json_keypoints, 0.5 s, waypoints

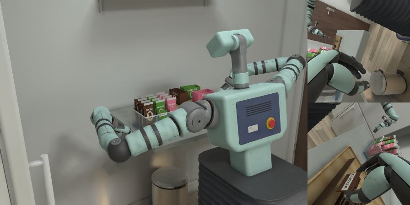R 435 -210 100, 26 1 -97, -5 100 0, 29, tips 13 11 104, 13 68 105, 5 37 57. L 433 375 21, 32 -16 -93, 23 97 -8, 13, tips 12 -27 104, 21 -53 105, 5 -52 105. Base. Camera -855 918 701, 83 -45 -33, -49 -87 -2
{"right": {"points": [404.0, -211.0, 215.9, 436.2, -234.0, 100.0, 433.8, -185.2, 100.0], "thumb": [12.8, 11.1, 104.2], "index": [12.9, 68.2, 105.4], "middle": [5.2, 36.9, 57.5]}, "left": {"points": [394.1, 393.9, 133.0, 437.0, 391.2, 19.7, 429.2, 358.9, 22.4], "thumb": [12.2, -26.6, 104.0], "index": [20.5, -52.5, 104.9], "middle": [5.3, -52.5, 104.8]}, "base": [0.0, 0.0, 0.000]}

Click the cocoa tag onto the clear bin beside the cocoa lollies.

{"right": {"points": [408.0, -143.7, 300.6, 439.8, -159.3, 184.7, 438.0, -125.1, 184.7], "thumb": [12.7, 15.3, 103.8], "index": [12.9, 64.2, 105.3], "middle": [5.2, 36.9, 58.0]}, "left": {"points": [393.7, 394.5, 132.5, 437.1, 392.4, 19.3, 429.1, 359.6, 22.0], "thumb": [12.2, -26.5, 104.0], "index": [20.5, -52.6, 104.9], "middle": [5.3, -52.7, 104.9]}}
